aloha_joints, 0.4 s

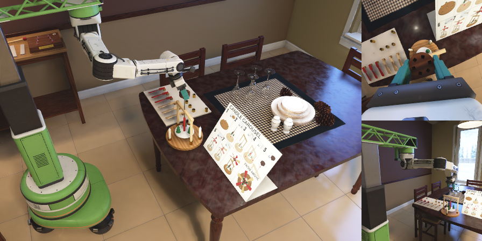R joints 101 92 -102 104 -98 58 20, 687 -349 315, 34 -9 -94, -25 -97 0, 57. Torso joints 555. Base. Camera 30 -1498 1264, 37 67 -65, 88 -48 0
[1.768, 1.612, -1.782, 1.818, -1.702, 1.020, 0.343, 0.60, 0.555, 0.000, 0.000, 0.000]

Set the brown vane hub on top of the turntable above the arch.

[1.767, 1.607, -1.787, 1.816, -1.709, 1.016, 0.345, 0.50, 0.555, 0.000, 0.000, 0.000]
